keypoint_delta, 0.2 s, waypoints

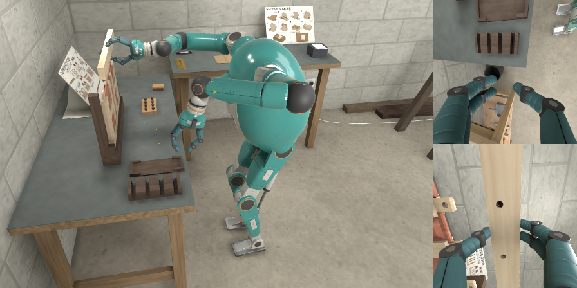R -463 516 1457, -99 0 -17, 0 -100 -1, 44, tips 0 -30 145, 12 31 146, -12 31 146. L -105 680 961, -29 96 -5, 94 29 16, 27, tips 0 23 146, 12 -22 147, -12 -22 147. Base. Camera 1703, 1 57 82, 100 -1 0

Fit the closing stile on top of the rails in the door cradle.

R502552497500486502500516502t500529489i500477493m500477493 L500500501504500500495498498t500501500i500500500m500500500 B500500500
